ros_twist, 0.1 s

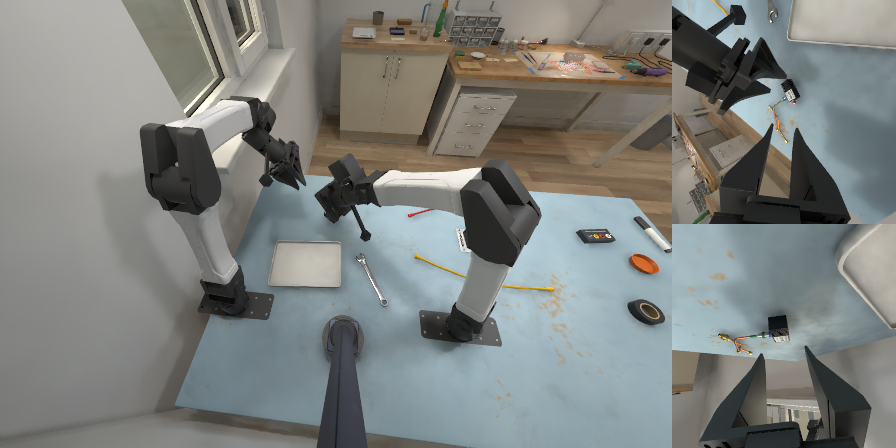R 362 57 59, 43 51 -75, -79 61 -5, 52. L 384 167 149, 5 -62 -78, -3 78 -63, 27. Camera -88 8 635, 57 6 -82, 10 -99 0

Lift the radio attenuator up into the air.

right_twist: {linear: {x: 0.009, y: 0.002, z: -0.011}, angular: {x: 0.02, y: -0.01, z: -0.01}}
right_gripper: {position: 0.052}
left_twist: {linear: {x: 0.000, y: 0.000, z: 0.000}, angular: {x: 0.00, y: 0.00, z: 0.00}}
left_gripper: {position: 0.027}
